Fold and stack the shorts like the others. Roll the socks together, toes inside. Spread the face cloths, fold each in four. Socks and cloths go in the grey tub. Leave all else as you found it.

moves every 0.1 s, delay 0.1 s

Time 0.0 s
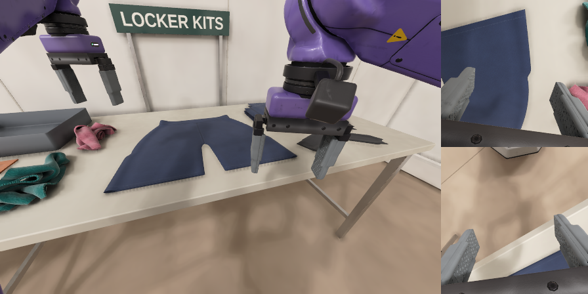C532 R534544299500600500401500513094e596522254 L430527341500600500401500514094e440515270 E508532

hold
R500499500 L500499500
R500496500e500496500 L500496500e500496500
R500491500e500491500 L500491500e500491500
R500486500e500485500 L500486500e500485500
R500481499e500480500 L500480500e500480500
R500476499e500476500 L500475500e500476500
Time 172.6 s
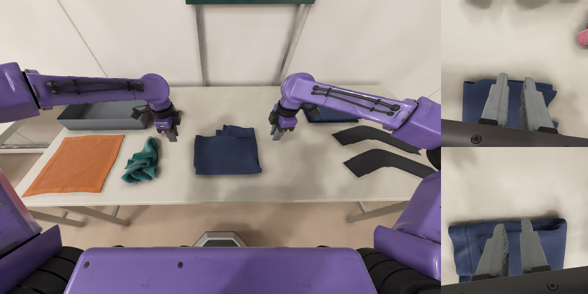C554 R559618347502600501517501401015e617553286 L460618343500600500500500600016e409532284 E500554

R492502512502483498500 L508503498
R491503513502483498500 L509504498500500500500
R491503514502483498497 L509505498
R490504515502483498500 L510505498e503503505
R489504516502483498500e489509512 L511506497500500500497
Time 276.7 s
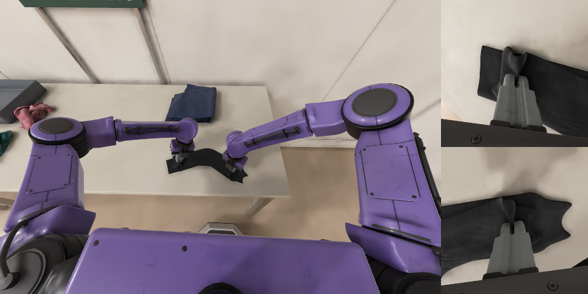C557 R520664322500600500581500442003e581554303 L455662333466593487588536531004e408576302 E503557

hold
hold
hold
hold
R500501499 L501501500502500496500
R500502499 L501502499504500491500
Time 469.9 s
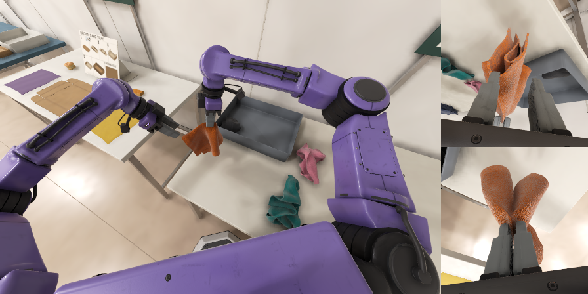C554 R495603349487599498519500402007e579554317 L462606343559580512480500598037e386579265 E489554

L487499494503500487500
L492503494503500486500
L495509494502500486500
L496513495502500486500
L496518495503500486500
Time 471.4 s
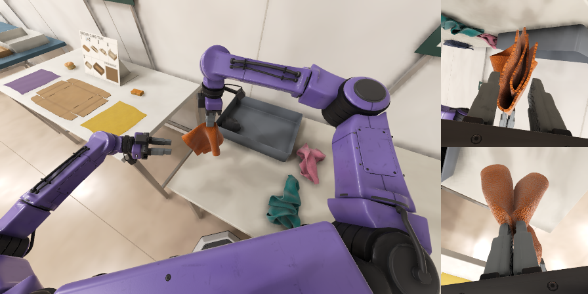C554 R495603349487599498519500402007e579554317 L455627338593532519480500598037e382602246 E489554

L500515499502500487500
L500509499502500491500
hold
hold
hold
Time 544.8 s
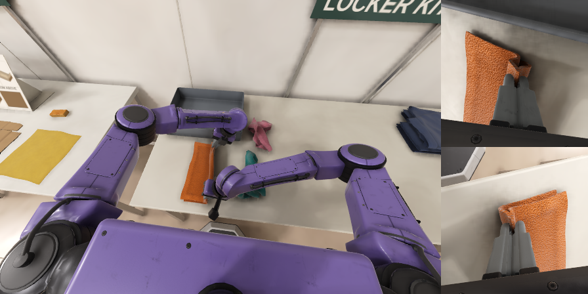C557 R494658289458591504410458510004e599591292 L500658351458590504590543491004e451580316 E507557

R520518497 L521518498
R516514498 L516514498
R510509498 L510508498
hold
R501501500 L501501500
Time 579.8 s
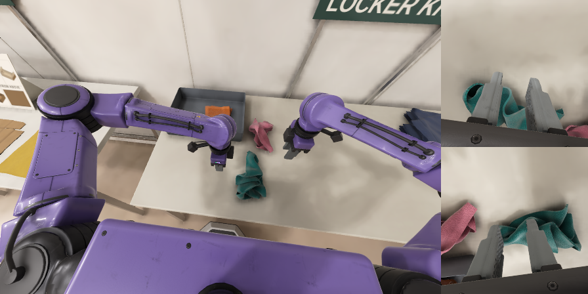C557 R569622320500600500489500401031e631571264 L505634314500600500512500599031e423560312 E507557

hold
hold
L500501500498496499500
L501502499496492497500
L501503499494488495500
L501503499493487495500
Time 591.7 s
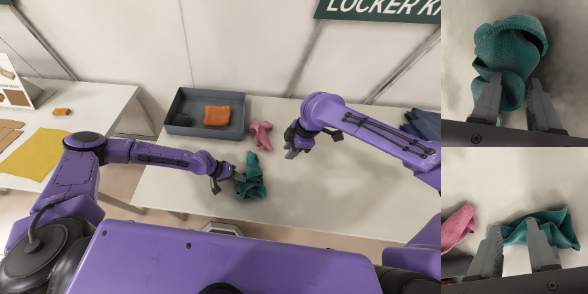C557 R569622320500600500489500401031e631570265 L529660307576564491436577507022e410591305 E507557

hold
L500500499500500500492
hold
hold
hold
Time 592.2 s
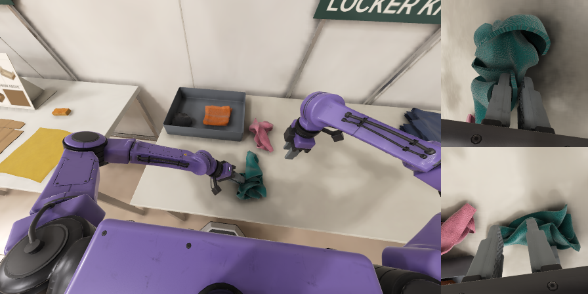C557 R569622320500600500489500401031e631570265 L529660307576564491436577507014e410591305 E507557

L500499500500500500494
hold
hold
hold
hold
hold
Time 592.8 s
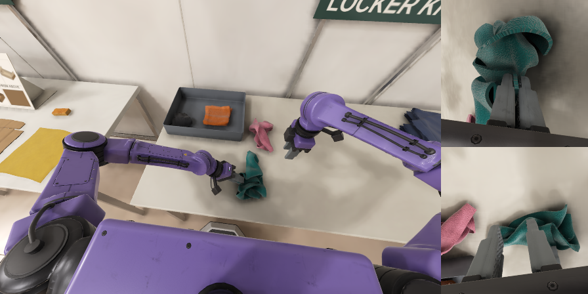C557 R569622320500600500489500401031e631570265 L529659307576564491436577507008e410591305 E507557

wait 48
L499500500500500500505
hold
L500500500500500500505
L500499500
L500499500500500500504
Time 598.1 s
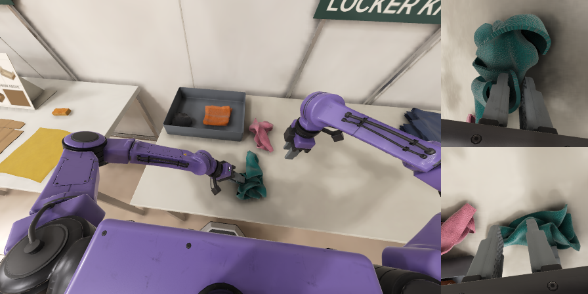C557 R569622320500600500489500401031e631570265 L529659307576564491436577507022e410591305 E507557

L500498500
L499498500
L498496500
L497496500
L497495499
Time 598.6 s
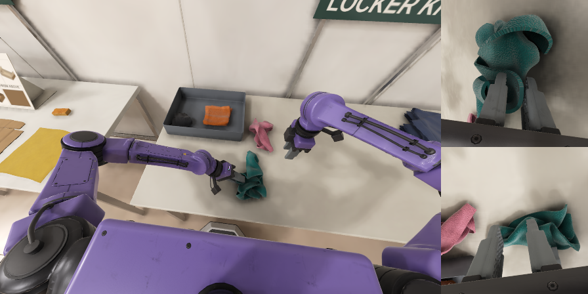C557 R569622320500600500489500401031e631570265 L528658307576564492436577507022e410590304 E507557

hold
hold
L500499500
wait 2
L500500500500500500493
hold
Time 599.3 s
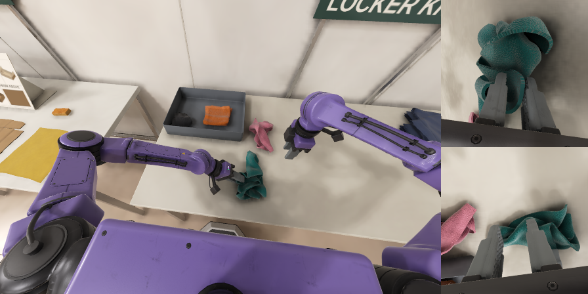C557 R569622320500600500489500401031e631570265 L528657307576564491436577507015e409590304 E507557

hold
hold
L500499500500500500496
hold
L500499500500500500496
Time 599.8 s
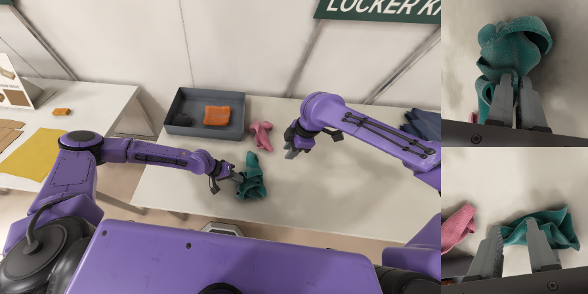C557 R569622320500600500489500401031e631570265 L528657307576564491436577507011e409590304 E507557

L500499500
hold
hold
hold
L500499500
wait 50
L498496500500501501500
L497491501500501503500
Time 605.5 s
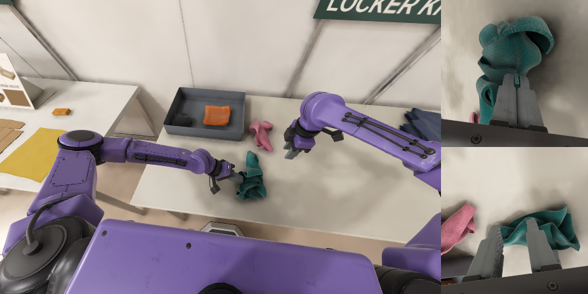C557 R569622320500600500489500401031e631570265 L528657307576564491436576507005e409589304 E507557

L495485502500502504500e495490500
L494481502500502504500e495487500
L493477503500502504500e493486499
L492475503501502504500e494482500
L492473504501504506500
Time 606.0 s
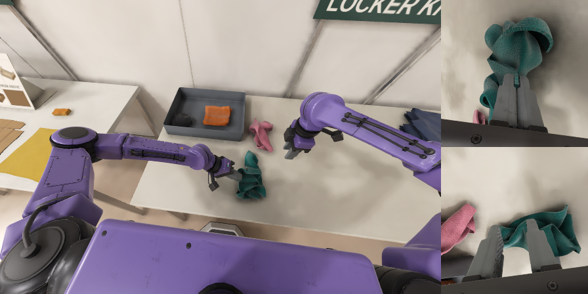C557 R569622320500600500489500401031e631571265 L526650308572568490432573509005e407584304 E507557

L492470503502507508500
L492466504502509509500
L492462504503510510500
L492461504503511510500e505473503
L492462504503511511500e506474504
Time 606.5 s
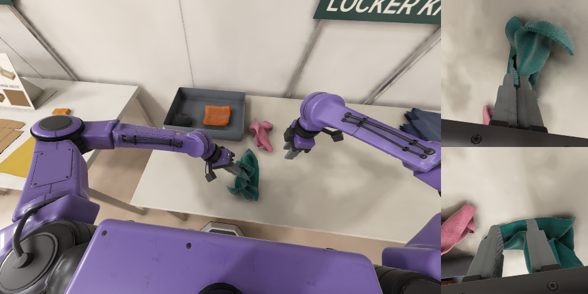C557 R569622320500600500489500401031e631570264 L522635310562577485425564520005e407573306 E507557

L493467503502511511500e510477505
L495473503502510511500e512480506
L498483502e512485505
L499492501501504504500e508492503
Le503497501
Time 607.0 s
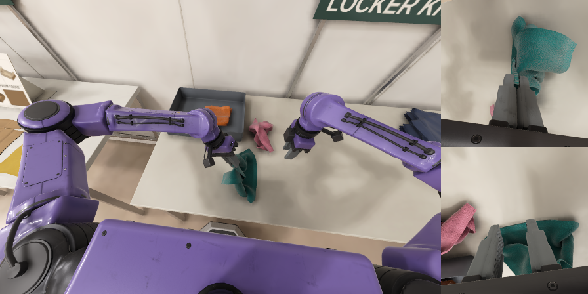C557 R569622320500600500489500401031e631571264 L520625311550584480421554530005e411565308 E507557

hold
hold
hold
hold
hold
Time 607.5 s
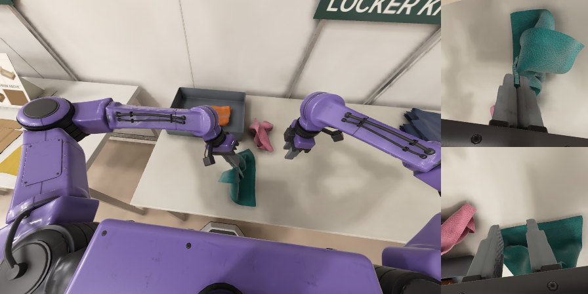C557 R569622320500600500489500401031e631570264 L520625311549585480421553531005e411565308 E507557

hold
hold
hold
hold
hold
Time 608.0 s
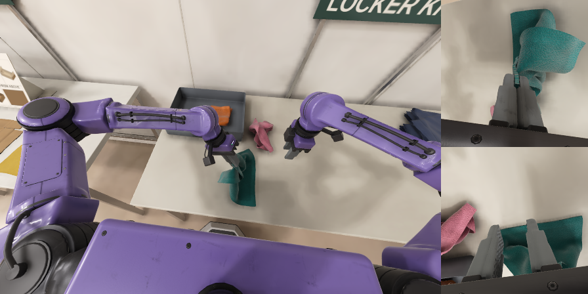C557 R569622320500600500489500401031e631570264 L520625311549585480421553531005e411565308 E507557

hold
hold
hold
hold
hold
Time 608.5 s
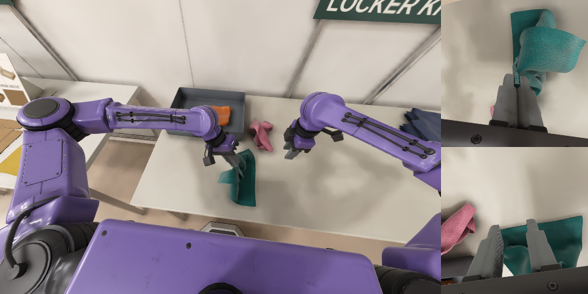C557 R569622320500600500489500401031e631570264 L520625311549585480421553531005e411565308 E507557

hold
hold
hold
hold
hold
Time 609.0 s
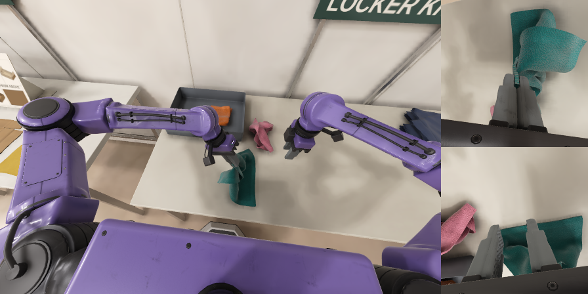C557 R569622320500600500489500401031e631570265 L520625311549585480421553531005e411565308 E507557

hold
hold
hold
hold
hold
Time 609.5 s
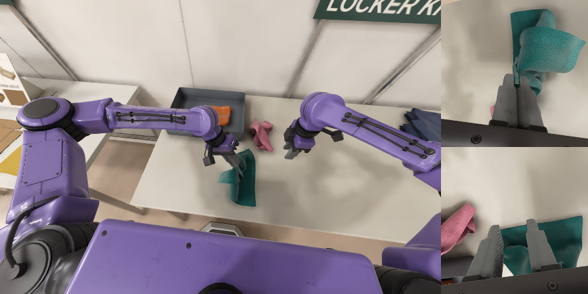C557 R569622320500600500489500401031e631570265 L520625311549585480421553531005e411565308 E507557

hold
hold
hold
hold
hold
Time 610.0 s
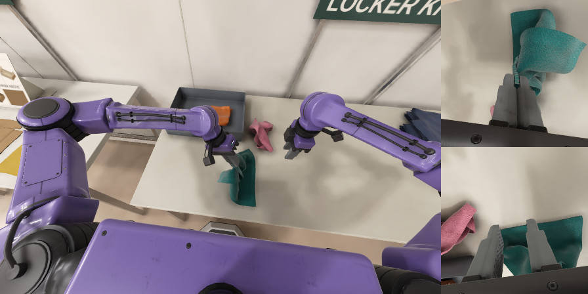C557 R569622320500600500489500401031e631570265 L520625311549585480421553531005e411565308 E507557

hold
hold
L494506502499498496500
L488513505497496492500
L481522508496495488500
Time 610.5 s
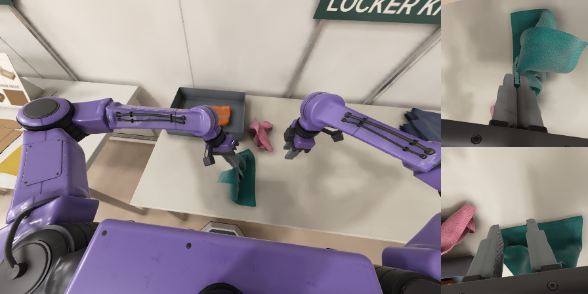C557 R569622320499600500489500401031e631571264 L519626311551584480422555530005e408567306 E507557

L478527509495495487500
L478529509496495487500
L480529508496495488500
L483529507497495489500
L485529506497495490500e484527481
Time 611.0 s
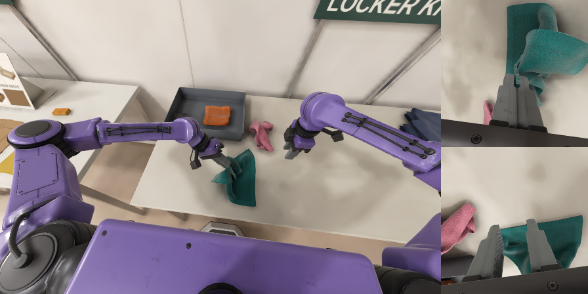C557 R569622320500600500489500401031e632570264 L511637315566572480431569521005e397578298 E507557

L487530506497496490495
L488530505498496490500
L490529505498496490500
L491526504498496491500
L493521503498496491500
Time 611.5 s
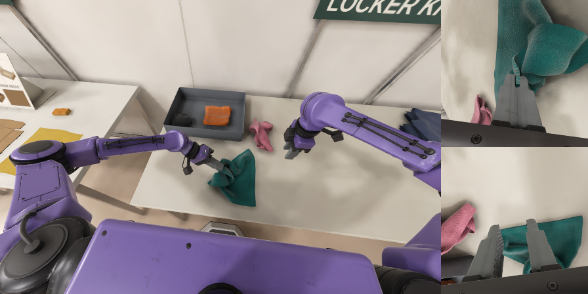C557 R569622320500600500489500401031e631571264 L506649317577561481441579514003e393588291 E507557

L495517502498497491500
L497510501498497493500
L499505500
hold
hold
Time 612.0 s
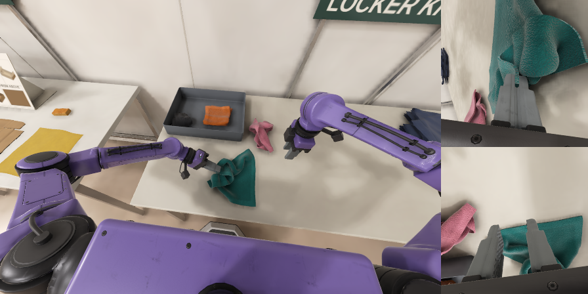C557 R569622320500600500489500401031e632570264 L504654318583553483448585510003e392592288 E507557

hold
hold
R496503504500495500500 L500500500
R493507508500491500500
R488512512500487500500
R485515515500486500500
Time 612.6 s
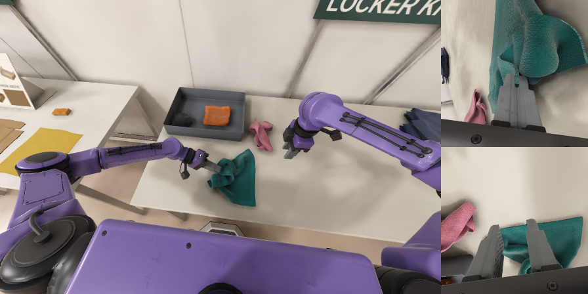C557 R568623322500600499494499400031e630571267 L504655318583553483448585510003e392592289 E507557

R482518518501485500500
R480520520501485500500e483516523
R478521522501485500500
R477523524500486500503
R476523525500486500500
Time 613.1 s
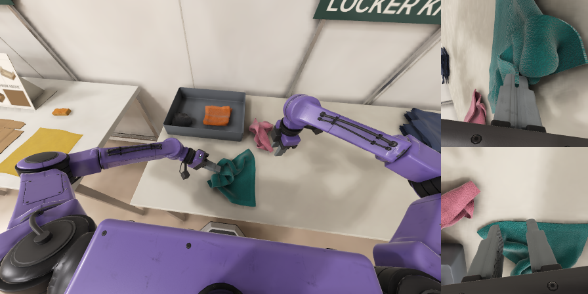C557 R560631330500600499516499401031e623577277 L504655318583553483448585510003e392592289 E507557

R475524525501486500500
R475524525501485500500
R476524524501485500500
R478522523501485501500e474519518
R479520521501486501500
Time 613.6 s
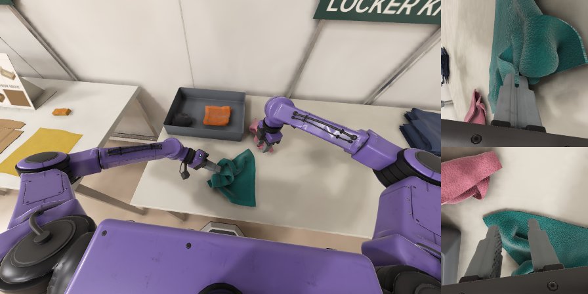C557 R550641340500600499536499407034e612583286 L504655318583553483448585510003e392592289 E507557

R482518519501486501500
R484516517501486500503
R487513514501485500500
R489509510501486500500
R493506506501490500500
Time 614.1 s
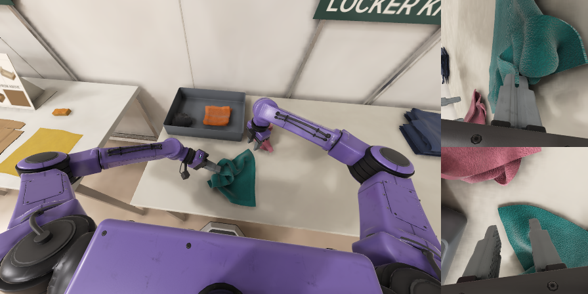C557 R543648347500600499554499416037e604588291 L504655318583553483448585510003e392593288 E507557

hold
hold
hold
hold
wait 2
R500506499500501500496
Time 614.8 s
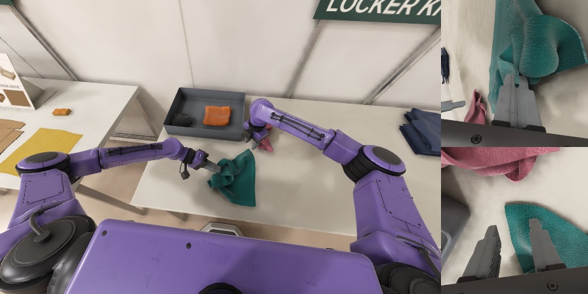C557 R542649348500600500560500420037e603588291 L504655318583553483448585510003e392593288 E507557

R500513498500502500493
R500522496500503500500e499513497
R499525496500503500500
R499525496500503500500
R499523497500503500500
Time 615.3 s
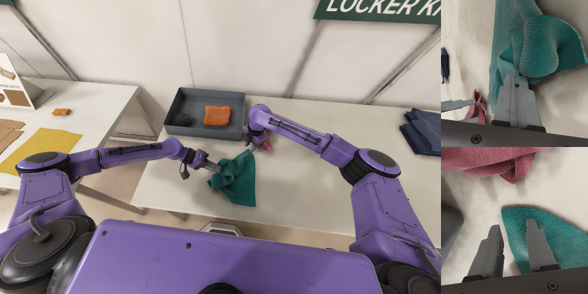C557 R541657347500600500557500418030e602592290 L504655318583553483448585510003e392592288 E507557

R500521498
R500518499500501500497
R501516500500500500497
R500514500e498508498
R500511500e498509498
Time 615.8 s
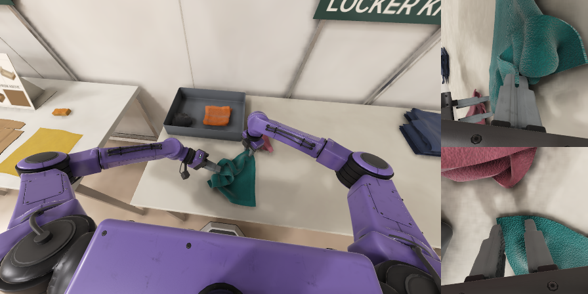C557 R541664346500600499555499417027e601595290 L504655318583553483448585510003e392592288 E507557

R500508500
hold
hold
R500503500
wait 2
R500503500500500500496
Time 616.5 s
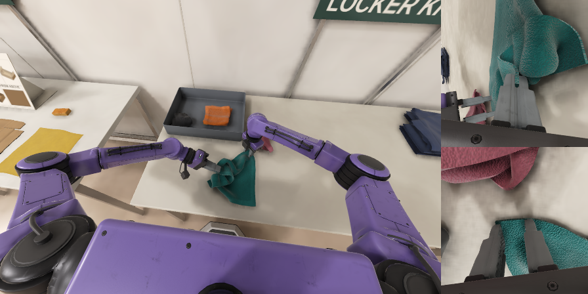C557 R541665347500600500555500417027e601596290 L504654318583553483448585510003e392592289 E507557

hold
hold
hold
R500503500500500500496
hold
hold
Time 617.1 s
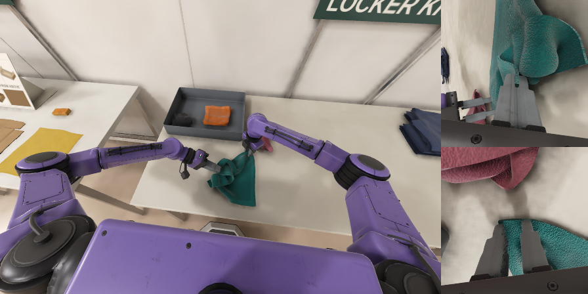C557 R541665347500600500555500417020e601596290 L504654318583553483448585510003e392592289 E507557

hold
R500503500500500500495
hold
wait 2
R500503500500500500496
hold
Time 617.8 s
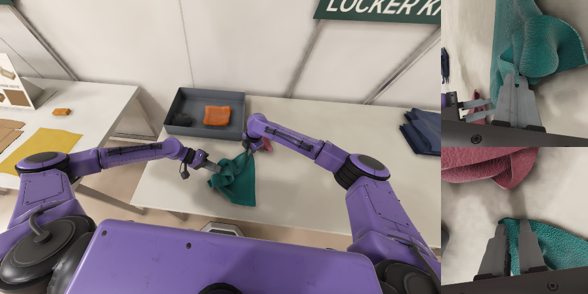C557 R541665347500600500555500417012e601596290 L504654318583553483448585510003e392592289 E507557

hold
hold
R501503500500500500496
hold
hold
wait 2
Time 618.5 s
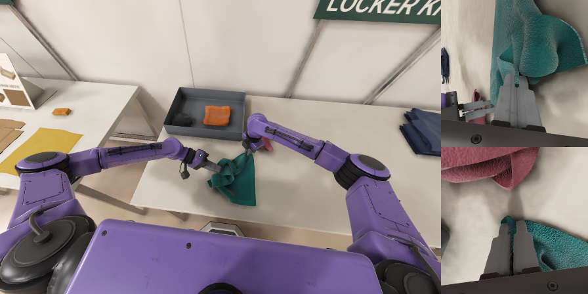C557 R541665347500600500555500417007e601596290 L504654318583553483448585510003e392592289 E507557

R500500500
hold
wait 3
R500501500500500500495
hold
hold
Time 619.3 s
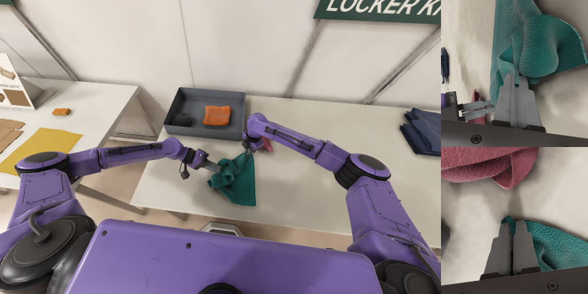C557 R541665347500600500555500417003e601596289 L504654318583553483448585510003e392592289 E507557

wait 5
R500497500 L499496500501502502500
R500492499 L497493500501503505500
R500485497 L495488500502505507500
R500480496 L493485500502505508500
R499477495 L492482500502505508500
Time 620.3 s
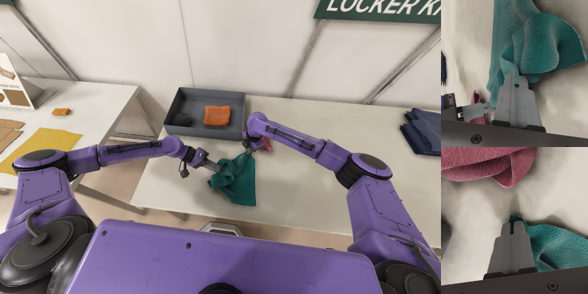C557 R541662346500600500555500417002e602594289 L503652318580558481444582513003e391589290 E507557

R499476495e505491500 L491481500502506508500
R498476495500502500500 L491481501503509508500
R498476494500504500500 L491481500504512508500
R498476494500506500500 L491481500505514508500
R498475493500506500500 L490480500506515508500
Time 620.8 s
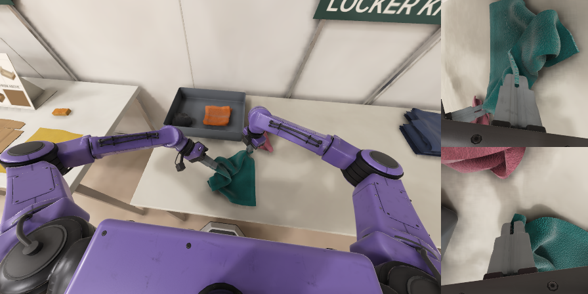C557 R540652344500600501552501415002e605589290 L499644318569568474437573525003e392582292 E507557

R497475492499506500500 L490480500506515508500
R496474491499506500500e504487501 L490479500506516508500e507489508
R496473490499506500500e504489500 L489479499505516509500
R496472490500507500500 L488478499505516509500
R496472489500507500500 L487478499505515509500
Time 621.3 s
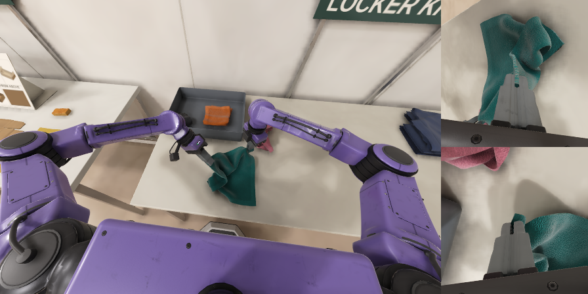C557 R539642340500600500545500411002e607584290 L495636318555577467436564543003e394577295 E507557

R495471488500507500500 L487478499506515508500
R495471487500506500500 L487477499506516508500
R494471487500507500500 L486477499506516508500
R494471486499507500500e502483500 L486475499505516508500
R494470485499507500500 L485475498505516508500
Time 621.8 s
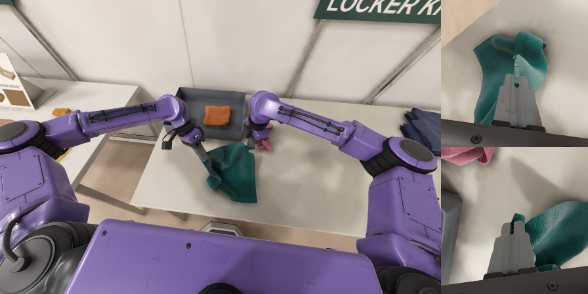C557 R537629335500600501535501406002e608576290 L489625317537585463442552563003e396570297 E507557

R493468484497508500500 L484473497506516506500
R493466482495509499500 L482470496506517505500e499487498
R491463479494509499500 L480466495506517503500
R489459475493509499500 L478463493505517502500
R488457472493509499500e494466499 L476461491505517502500
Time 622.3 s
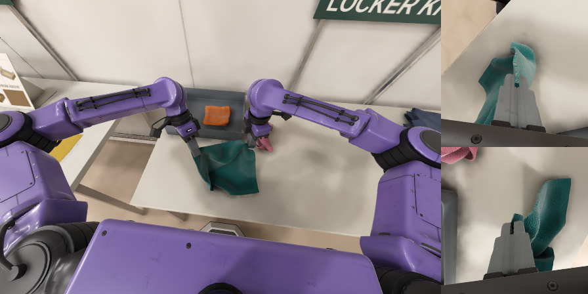C557 R534616328500600496525496403002e607565290 L482614316524590464453543577003e395564296 E507557

R488456470493510499500e493466498 L475459490505518502500
R488456468493510499500e494467496 L474459488505518502500
R487458467493510499500 L474460487505518503500
R486461466492510499500 L474464486505518503500
R486465466492510499500 L474467486505518502500
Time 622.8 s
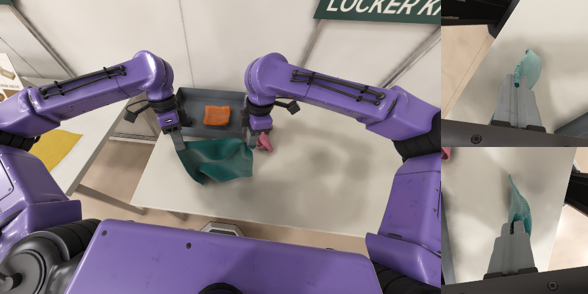C557 R529599316501599487511487401002e605551288 L472598312513593467473536589003e391557290 E507557

R486471467492510499500 L475473485505518502500
R487477468493510499500e494480494 L476478485504517502500
R487485470493509500500e495487497 L479486484502515502500
R488492470492507500500e496493499 L481492483500513502500
R488497470491505501500 L482497481497511501500
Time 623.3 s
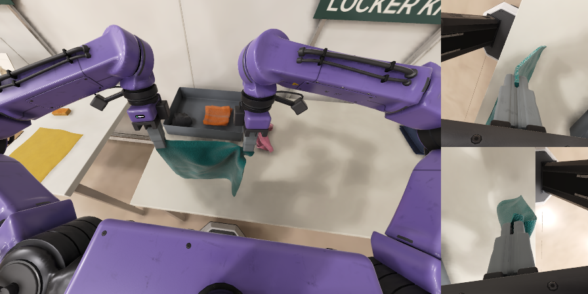C557 R524588303499597477498477403002e603542286 L462588306503596471494529595003e388554284 E507557

R488499469490504501500 L481499479494508501500
R487499469490503501500 L481500477492506500500
R487499469490503501500 L482500476492506500500
R488500471490503501500e496502503 L483500476492506501500
R490500473490503501500e496504504 L485499477491506501500
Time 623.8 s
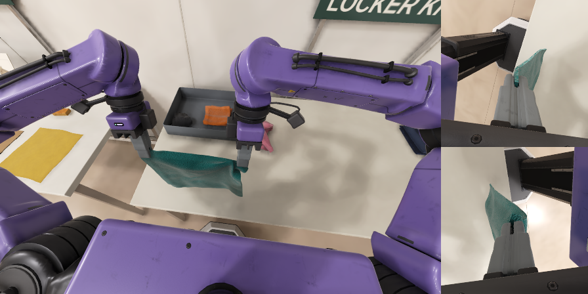C557 R518588289497593464493464407002e601541286 L454588296498593462505538593003e383556277 E507557

R492500478490503501500 L489499481491506501500
R494500483491502501500 L492499486492505500500
R496500490493501500500 L495500491494504500500
R498500495496501500500
hold
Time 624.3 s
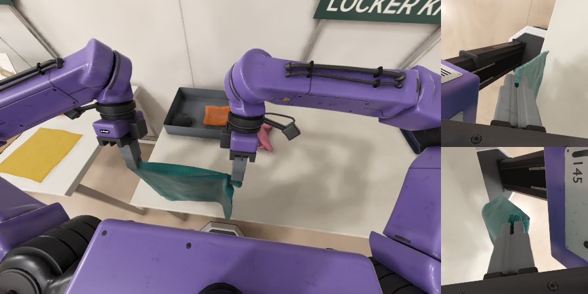C557 R516588282495589454490454412002e600543288 L451588290495589454510546588003e381556275 E507557

R501500500
hold
hold
hold
hold
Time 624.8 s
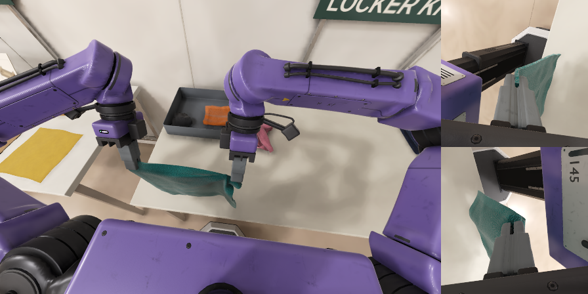C557 R516588282494588454490453412002e600543288 L450588290495588453510547588003e381556275 E507557

hold
hold
hold
hold
hold
